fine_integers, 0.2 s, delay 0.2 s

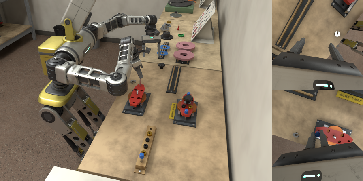R 389 36 939, 30 15 -94, 46 -89 0, 17. L 419 275 952, 11 -32 -94, -95 -33 0, 80. Base. Camera 582 -1145 1639, -15 82 -56, 98 18 1
38947,3571,93860,-29363,-7097,-5024,1664,41910,27451,95187,23688,-16882,4209,8046,0,0,0

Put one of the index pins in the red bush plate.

38958,3579,92786,-29363,-7097,-5024,899,41910,27453,95192,23688,-16883,4211,8046,-1,1,1
